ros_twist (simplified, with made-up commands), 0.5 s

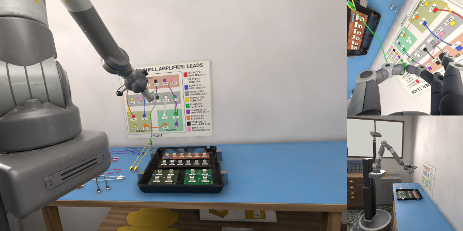R 646 164 365, 82 11 -56, 33 71 62, 4, tips 0 -16 158, 30 94 176, 0 12 160, -30 95 176. Base. Camera -128 -424 437, 85 50 -19, 49 -87 -8

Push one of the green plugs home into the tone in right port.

twist: {linear: {x: 0.045, y: -0.202, z: -0.001}, angular: {x: -0.20, y: -0.36, z: 0.36}}
gripper: {position: 0.000}
thumb: {thumb_x: 0.000, thumb_y: 0.000, thumb_z: 0.000}
index: {index_x: 0.000, index_y: 0.000, index_z: 0.000}
middle: {middle_x: 0.000, middle_y: 0.000, middle_z: 0.000}
ring: {ring_x: 0.000, ring_y: 0.000, ring_z: 0.000}
cmd_vel: {linear: {x: 0.000, y: 0.000}, angular: {z: 0.000}}
